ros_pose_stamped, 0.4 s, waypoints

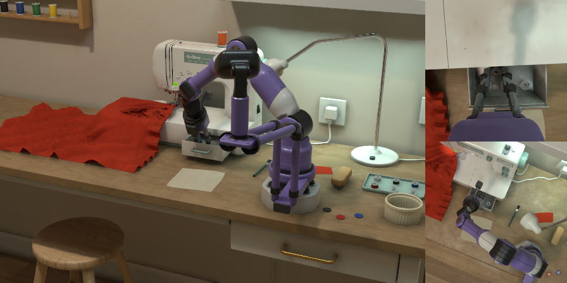R 326 -188 44, 0 -51 -86, -100 0 0, 19. Camera -388 1473 777, 35 -86 -37, -92 -38 0
pose: {position: {x: 0.3264, y: -0.1880, z: 0.0444}, orientation: {x: 0.682, y: -0.682, z: 0.186, w: 0.185}}
gripper: {position: 0.0189}

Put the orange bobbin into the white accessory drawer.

pose: {position: {x: 0.3261, y: -0.1880, z: 0.0407}, orientation: {x: 0.682, y: -0.683, z: 0.186, w: 0.185}}
gripper: {position: 0.0291}
